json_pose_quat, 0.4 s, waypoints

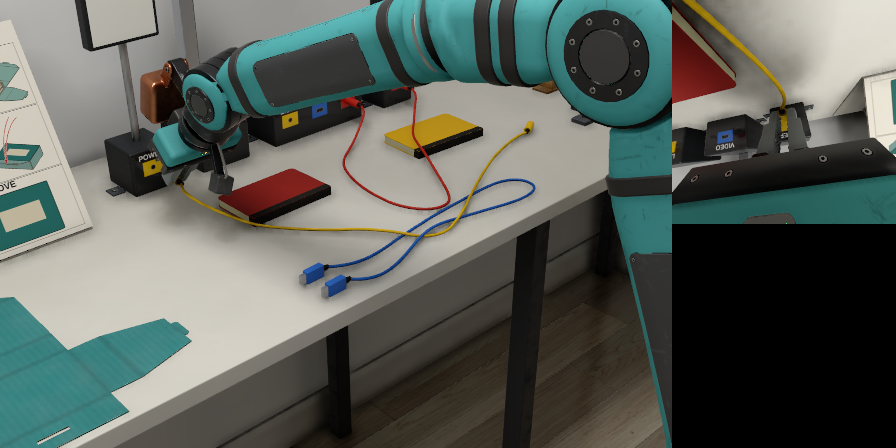R 924 133 51, 67 5 -74, -7 100 0, 11. Camera -158 626 600, 72 -51 -48, -59 -80 -3
{"arm": {"position": [0.924, 0.133, 0.051], "rotation": [0.362, -0.032, 0.931, 0.014], "gripper": 0.011}}

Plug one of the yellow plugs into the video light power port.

{"arm": {"position": [0.959, 0.135, 0.050], "rotation": [0.370, -0.027, 0.929, 0.012], "gripper": 0.000}}
